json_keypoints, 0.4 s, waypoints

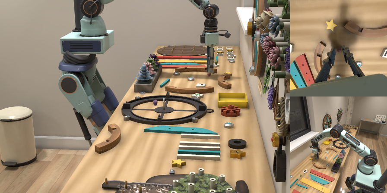R 627 -50 841, 0 0 -100, 18 -98 0, 28. Base. Camera 631 -2286 1368, -14 95 -29, 99 14 -3
{"arm": {"points": [627.3, -50.1, 961.1, 622.8, -26.2, 841.1, 631.6, -73.9, 841.1]}, "base": [0.0, 0.0, 0.000]}

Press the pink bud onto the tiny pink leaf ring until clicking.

{"arm": {"points": [626.6, -50.6, 948.6, 622.4, -26.8, 828.6, 631.2, -74.5, 828.6]}}
